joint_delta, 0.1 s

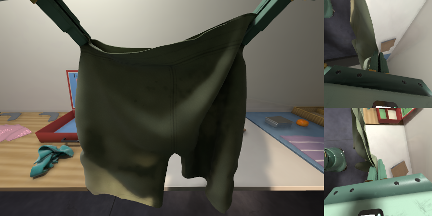R joints 140 36 -60 81 -120 136 -85, 483 -162 525, 38 42 -82, 90 1 43, 4. L joints 140 36 -61 81 161 -135 16, 483 159 523, 38 -43 -82, 91 -1 42, 4. Torso joints 201. Base. Head 0 24. Camera 220 0 488, 91 0 -41, 0 -100 0

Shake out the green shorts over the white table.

R499499499497500499498499 L499499500497499499498502 B470500500
